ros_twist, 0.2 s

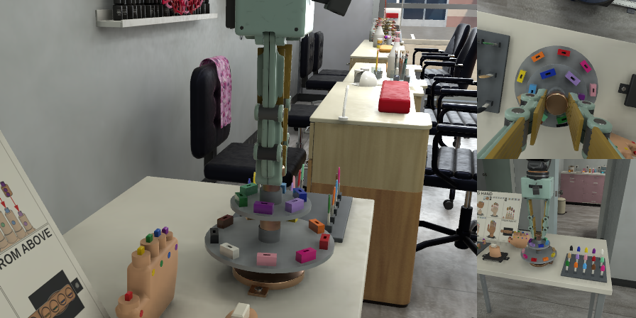R 661 -100 1009, 0 1 -100, -6 100 1, 32. Camera 515 586 1215, 26 -93 -28, -96 -27 2

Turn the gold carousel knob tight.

twist: {linear: {x: 0.000, y: 0.000, z: 0.000}, angular: {x: 0.00, y: 0.01, z: -0.01}}
gripper: {position: 0.044}
